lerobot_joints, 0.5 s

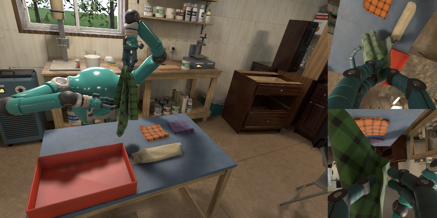R joints 105 68 -52 114 138 -43 -133, 434 47 227, -16 94 -31, -99 -17 0, 19, tips 0 -19 145, 12 17 147, -12 17 147. L joints 168 59 -75 74 -61 116 84, 454 116 439, 26 -10 -96, 90 38 20, 0, tips 0 4 145, 12 -2 147, -12 -2 147. Torso joints 320. Base. Camera 1330 -113 689, -79 40 -46, 40 91 11
{"right_j1.pos": 104.9, "right_j2.pos": 67.6, "right_j3.pos": -51.7, "right_j4.pos": 114.1, "right_j5.pos": 138.5, "right_j6.pos": -42.5, "right_j7.pos": -133.0, "right_grip.pos": 15, "right_thumb_x.pos": 0.0, "right_thumb_y.pos": -18.9, "right_thumb_z.pos": 145.3, "right_index_x.pos": 11.5, "right_index_y.pos": 16.7, "right_index_z.pos": 146.6, "right_middle_x.pos": -11.5, "right_middle_y.pos": 16.7, "right_middle_z.pos": 146.6, "left_j1.pos": 167.7, "left_j2.pos": 59.2, "left_j3.pos": -74.5, "left_j4.pos": 74.5, "left_j5.pos": -61.1, "left_j6.pos": 115.6, "left_j7.pos": 83.9, "left_grip.pos": 0, "left_thumb_x.pos": 0.0, "left_thumb_y.pos": 4.4, "left_thumb_z.pos": 144.6, "left_index_x.pos": 11.5, "left_index_y.pos": -2.3, "left_index_z.pos": 146.8, "left_middle_x.pos": -11.5, "left_middle_y.pos": -2.2, "left_middle_z.pos": 147.0, "t1.pos": 320.2, "forward.pos": 0.0, "left.pos": 0.0, "turn_left.pos": 0.0}

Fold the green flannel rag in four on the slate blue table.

{"right_j1.pos": 104.9, "right_j2.pos": 67.6, "right_j3.pos": -51.7, "right_j4.pos": 114.1, "right_j5.pos": 138.5, "right_j6.pos": -42.5, "right_j7.pos": -133.0, "right_grip.pos": 2, "right_thumb_x.pos": 0.0, "right_thumb_y.pos": -10.9, "right_thumb_z.pos": 145.3, "right_index_x.pos": 11.5, "right_index_y.pos": 7.4, "right_index_z.pos": 146.6, "right_middle_x.pos": -11.5, "right_middle_y.pos": 7.4, "right_middle_z.pos": 146.6, "left_j1.pos": 167.7, "left_j2.pos": 59.2, "left_j3.pos": -74.5, "left_j4.pos": 74.5, "left_j5.pos": -61.1, "left_j6.pos": 115.6, "left_j7.pos": 83.9, "left_grip.pos": 0, "left_thumb_x.pos": 0.0, "left_thumb_y.pos": -16.9, "left_thumb_z.pos": 132.0, "left_index_x.pos": 11.5, "left_index_y.pos": 17.0, "left_index_z.pos": 136.0, "left_middle_x.pos": -11.5, "left_middle_y.pos": 17.1, "left_middle_z.pos": 135.9, "t1.pos": 320.2, "forward.pos": 0.0, "left.pos": 0.2, "turn_left.pos": 0.0}
